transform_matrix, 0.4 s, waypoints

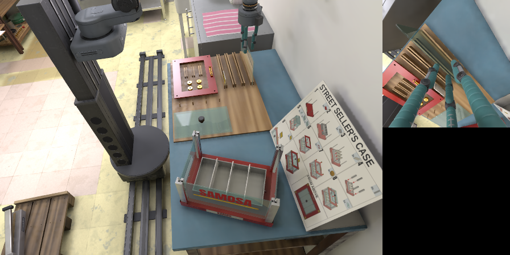R 734 33 142, 1 0 -100, 100 -1 1, 38. Base. Camera 439 -1034 875, -3 63 -77, 99 -8 -10
matrix: 0.005 1.000 0.010 0.734 1.000 -0.005 -0.001 0.033 -0.001 0.010 -1.000 0.142; gripper: 0.038
base: 0.000 0.000 0.000

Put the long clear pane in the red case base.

matrix: 0.005 1.000 0.013 0.735 1.000 -0.005 -0.001 0.034 -0.001 0.013 -1.000 0.142; gripper: 0.000
